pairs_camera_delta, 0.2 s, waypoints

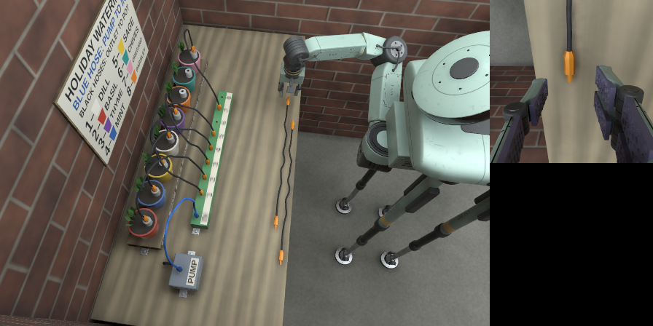R 172 -280 1320, 3 32 95, -99 -13 8, 46. Base. Camera 1131, 0 -45 -89

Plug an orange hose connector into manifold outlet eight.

position x=+0 y=+1 z=+2 rotation rx=+0.9 ry=-0.1 rz=-1.1 | base forward=+0 left=+0 turn_left=+0.1
